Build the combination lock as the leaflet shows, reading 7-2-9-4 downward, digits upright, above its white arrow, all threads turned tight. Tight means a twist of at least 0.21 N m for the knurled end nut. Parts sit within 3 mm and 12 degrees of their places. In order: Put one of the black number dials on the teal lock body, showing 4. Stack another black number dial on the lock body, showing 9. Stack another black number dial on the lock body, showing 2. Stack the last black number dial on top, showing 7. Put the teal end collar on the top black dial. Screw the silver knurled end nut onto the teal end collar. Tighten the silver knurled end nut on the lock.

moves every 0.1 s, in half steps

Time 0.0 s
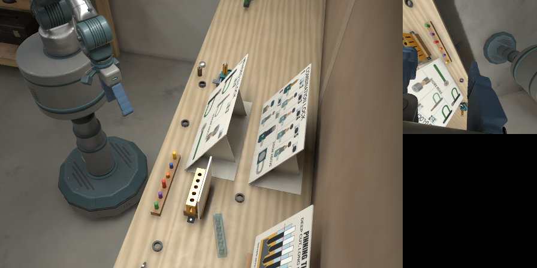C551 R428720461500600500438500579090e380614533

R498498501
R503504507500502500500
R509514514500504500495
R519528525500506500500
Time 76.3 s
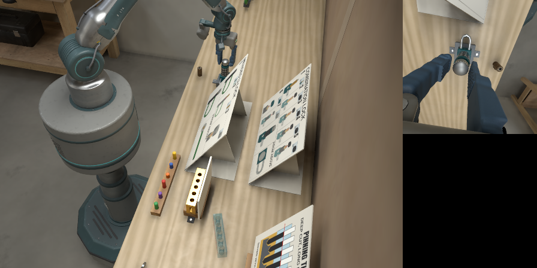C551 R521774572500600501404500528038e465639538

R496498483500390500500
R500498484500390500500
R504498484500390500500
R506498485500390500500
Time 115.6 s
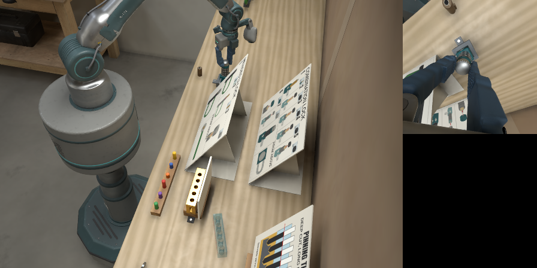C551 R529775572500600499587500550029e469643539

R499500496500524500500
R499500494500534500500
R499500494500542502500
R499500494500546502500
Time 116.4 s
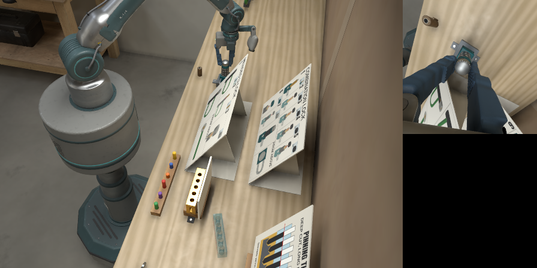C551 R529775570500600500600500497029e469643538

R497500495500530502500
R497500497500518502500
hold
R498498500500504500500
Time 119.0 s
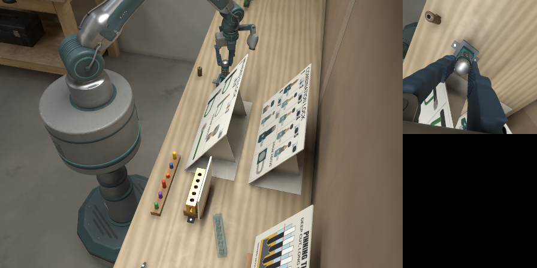C551 R529775571500600500599500511029e469643538

hold
R496500499500502500500
R496500499500510500500
R497500497500522500500
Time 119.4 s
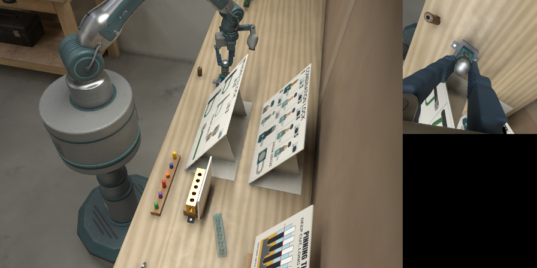C551 R529775571501600500600499507029e469643538

R497498495500536500500
R495498495500544502500
R496498493500548502500
R496498493500548502500
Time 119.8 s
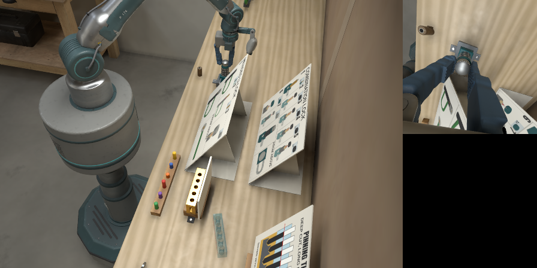C551 R529775570501600500597499477029e468642537

R495498495500546502500
R495498495500544500500
R495498495500538500500
R495498495501530502500
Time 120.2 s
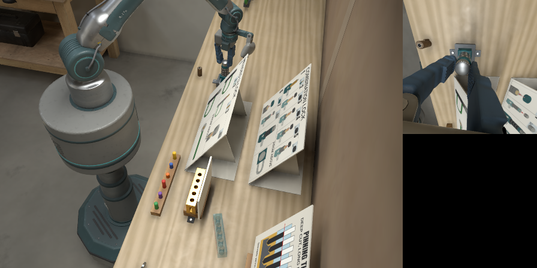C551 R529775569501600500587499450029e468642537

R495498497501518502500
hold
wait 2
R497500497500500502510
R497500497500500502509
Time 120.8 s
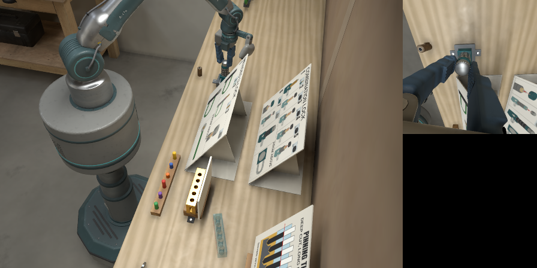C551 R529775569501600500584499445029e468642537

hold
hold
R496498499
R499494498
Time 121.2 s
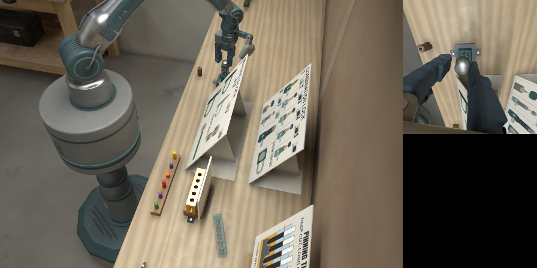C551 R529775569500600500584500445038e468642537

R501492496
R503492497
hold
hold
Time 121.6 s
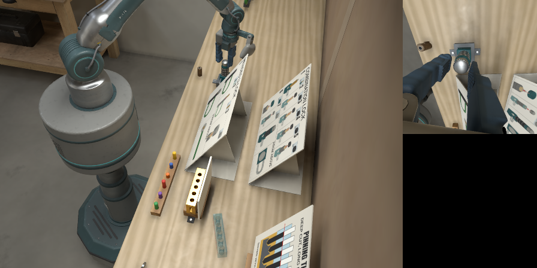C551 R529774568500600500584500445038e469642536

hold
R497498503500480498500
R499498506500458498500
R500498510500438500500
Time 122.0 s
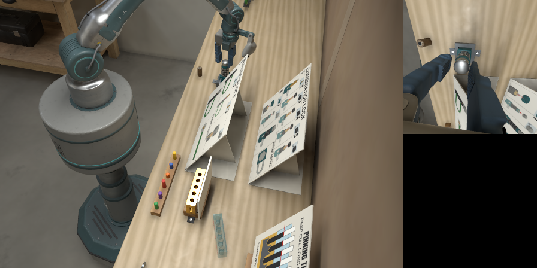C551 R529774569501600500591500458038e468642537

R502498511500428500500
R498498510500432500500
R494498507500448498500
R493500504500470498500
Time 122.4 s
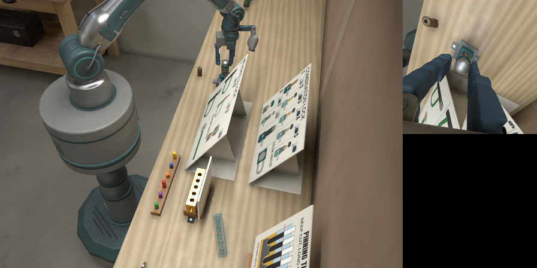C551 R529774571500600500600500504038e469643538

R495502503500490500462
R496504501
hold
R496500499
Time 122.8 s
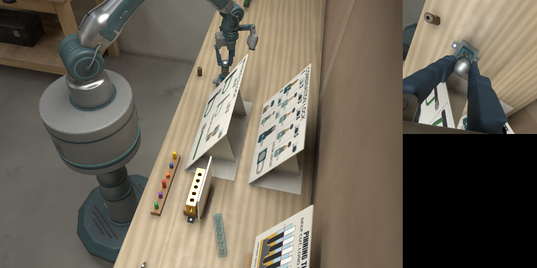C551 R529775571500600500600500509029e469643538

R496500499500502500500
R496500499500512500500
R497500497500524500500
R497500495500536500500
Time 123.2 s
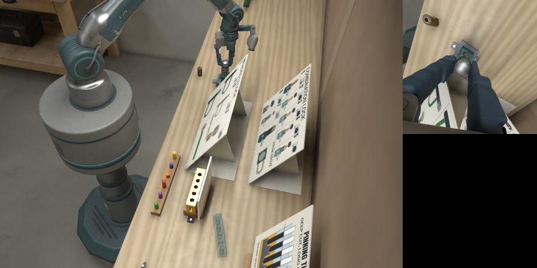C551 R529775571501600500600499502029e468643538

R496500493500544502500
R494498490500548502500
R494498490501548502500
R492500490501548504500
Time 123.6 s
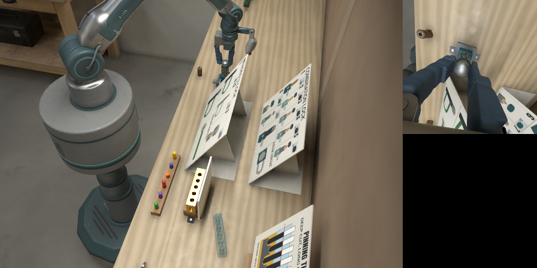C551 R529775570502600500596499472029e468642537

R493500488500548502500
R490500489499542504500
R490500489499534504500
R492500492499522504500
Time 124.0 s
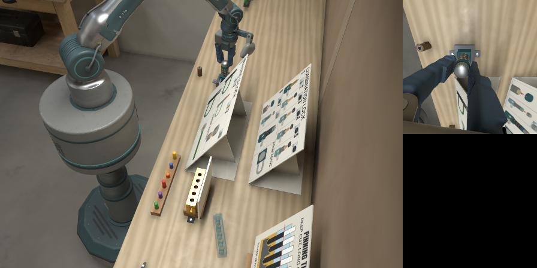C551 R529774569502600500585499447029e468642537

hold
hold
hold
R494500499498502501510
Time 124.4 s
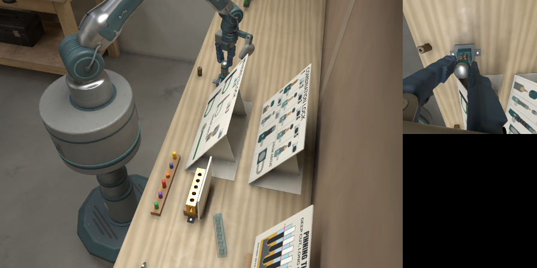C551 R529774569501600500583499444029e468642537

R494500499498502501509
hold
hold
hold
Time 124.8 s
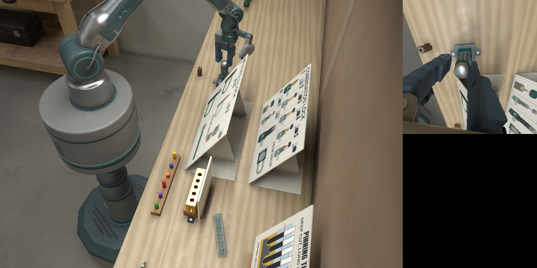C551 R529774569501600500582499443038e468642537

R497496495
R499494494
hold
hold
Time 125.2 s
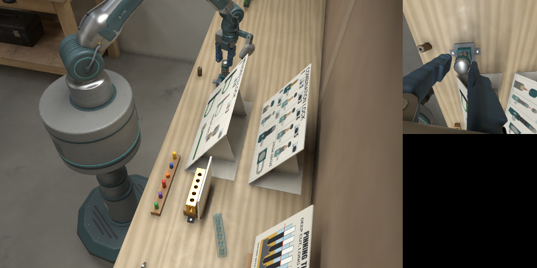C551 R529774568500600500582499443038e468642537

hold
R498484500
R498468500
R494448499
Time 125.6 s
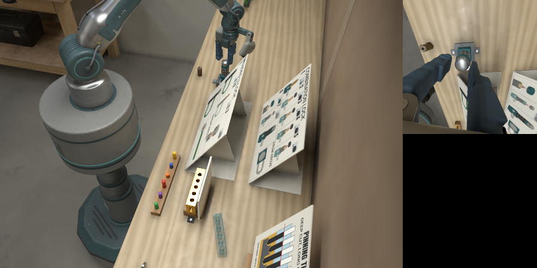C551 R529770568500600499582499443038e467640536

R489434495
R474422488
R460418478
R454426477
